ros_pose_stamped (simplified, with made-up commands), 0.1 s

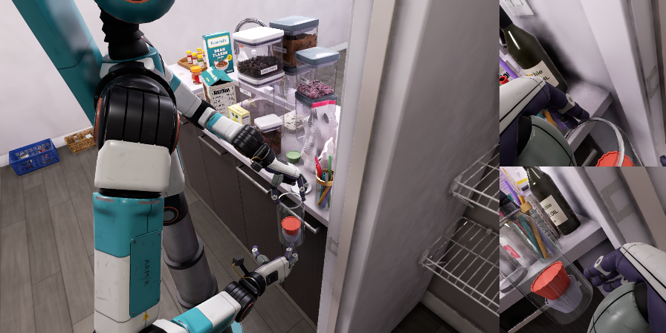R 264 -77 915, 30 90 -31, 95 -32 0, 93, tips 15 -10 122, 21 103 119, 4 105 123, -13 105 119, -28 102 98. L 346 -16 1042, -4 -23 -97, -98 19 0, 62, tips 16 -9 123, 24 -86 123, 6 -86 123, -8 -29 64, -17 -31 56. Camera 72 -610 1650, 21 78 -59, 94 -32 -9
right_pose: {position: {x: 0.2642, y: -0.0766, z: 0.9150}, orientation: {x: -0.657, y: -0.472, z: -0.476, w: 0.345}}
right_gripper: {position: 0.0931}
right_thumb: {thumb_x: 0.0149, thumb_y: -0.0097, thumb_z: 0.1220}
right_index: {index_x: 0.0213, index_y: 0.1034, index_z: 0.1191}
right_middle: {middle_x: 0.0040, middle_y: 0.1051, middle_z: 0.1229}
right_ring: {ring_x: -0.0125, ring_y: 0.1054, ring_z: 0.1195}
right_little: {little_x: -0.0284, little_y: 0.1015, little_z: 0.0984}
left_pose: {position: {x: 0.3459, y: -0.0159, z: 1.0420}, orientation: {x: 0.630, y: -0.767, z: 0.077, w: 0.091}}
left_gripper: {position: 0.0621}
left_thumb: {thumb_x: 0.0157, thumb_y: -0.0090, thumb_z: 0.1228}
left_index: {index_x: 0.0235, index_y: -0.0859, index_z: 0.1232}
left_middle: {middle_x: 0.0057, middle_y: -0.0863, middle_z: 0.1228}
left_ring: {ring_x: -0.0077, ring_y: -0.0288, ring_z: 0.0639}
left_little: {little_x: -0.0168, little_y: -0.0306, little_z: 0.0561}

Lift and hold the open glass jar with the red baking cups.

right_pose: {position: {x: 0.2641, y: -0.0766, z: 0.9151}, orientation: {x: -0.657, y: -0.472, z: -0.476, w: 0.345}}
left_pose: {position: {x: 0.3174, y: -0.0020, z: 1.0026}, orientation: {x: 0.630, y: -0.767, z: 0.076, w: 0.091}}
left_gripper: {position: 0.0471}
left_thumb: {thumb_x: 0.0197, thumb_y: -0.0531, thumb_z: 0.1088}
left_index: {index_x: 0.0218, index_y: -0.0636, index_z: 0.1223}
left_middle: {middle_x: 0.0058, middle_y: -0.0620, middle_z: 0.1175}
left_ring: {ring_x: -0.0081, ring_y: -0.0283, ring_z: 0.0629}
left_little: {little_x: -0.0163, little_y: -0.0305, little_z: 0.0568}
